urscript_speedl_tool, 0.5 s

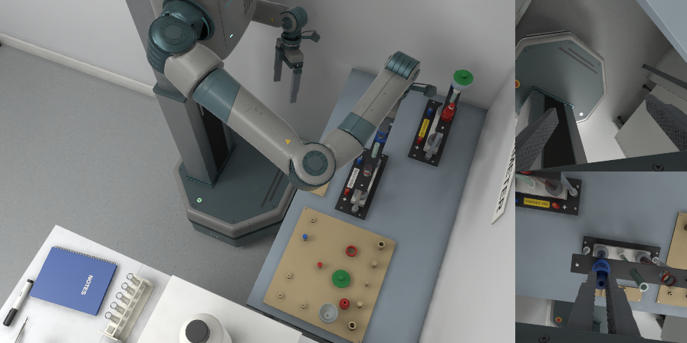R 291 1271 774, 0 100 0, -41 0 -91, 14. L 6 1472 1060, -13 92 -36, 38 -29 -88, 128. Base. Camera 2309, -5 89 45, 100 6 0

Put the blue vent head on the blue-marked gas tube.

speedl(in_tool([-0.001, 0.002, 0.021, 0.00, 0.00, 0.00]), a=5) # right
rq_move(255) # right
speedl(in_tool([0.000, 0.000, 0.000, 0.00, 0.00, 0.00]), a=5) # left
rq_move(0) # left
set_base([0.000, 0.000, 0.000])
